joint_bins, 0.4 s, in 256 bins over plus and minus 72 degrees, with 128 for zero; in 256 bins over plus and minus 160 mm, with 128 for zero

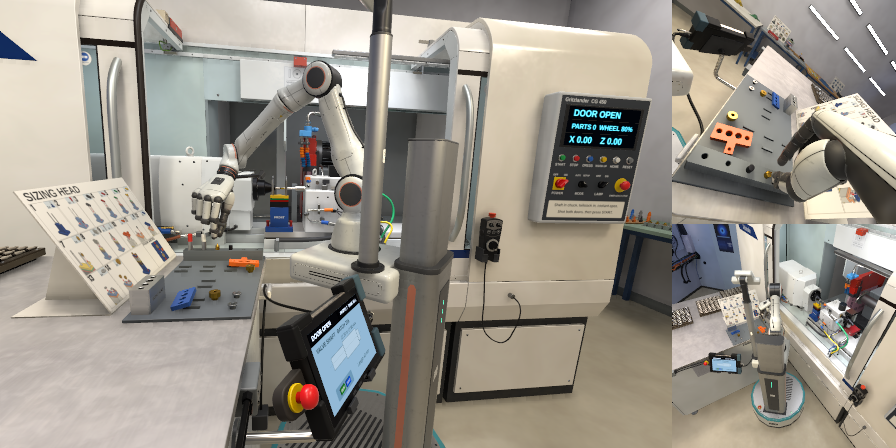R joints -8 15 115 23 80 -154, 458 212 1020, 3 11 -99, -40 91 9, 2, tips 21 49 177, 23 83 178, 9 62 105, -14 57 94, -30 56 84. Torso joints 582. Base. Camera -393 911 1273, 49 -85 -20, -86 -51 4

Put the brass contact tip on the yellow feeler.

128 128 128 129 127 128 4 128 128 128 128 128 128 128 128 128 128 128 128 128 128 128 128 128 128 128
